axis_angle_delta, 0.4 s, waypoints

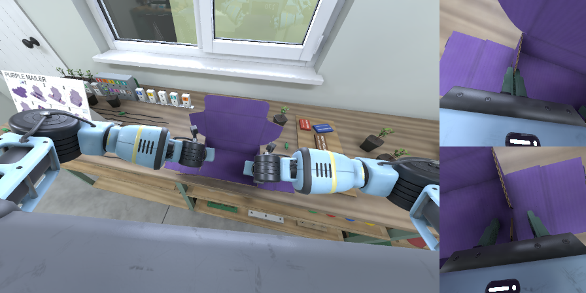R 466 -119 24, 45 -7 -89, -13 -99 1, 60. L 527 108 43, 59 -1 -81, -2 -100 0, 2. Base. Head 5 52. Camera 160 6 562, 62 5 -78, 9 -100 0

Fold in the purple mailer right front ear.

right position: 4.0 -0.4 -1.0; rotation: -0.09 -1.00 0.00 4.2
left position: 0.1 0.1 0.0; rotation: 0.11 0.93 0.36 1.4; gripper: 0.0
base: 0.0 0.0 0.0
